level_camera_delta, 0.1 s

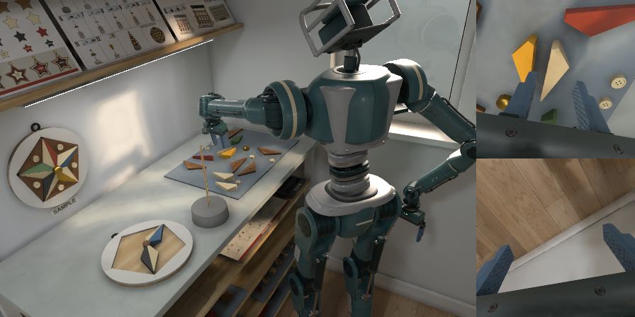R 627 1070 1208, -2 100 0, -60 -1 80, 110. L -147 773 1564, 11 98 15, -79 0 62, 44. Base. Camera 1700, -4 48 88, 100 8 0

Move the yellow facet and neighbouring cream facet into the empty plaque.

R500500500 L505499499496499503540
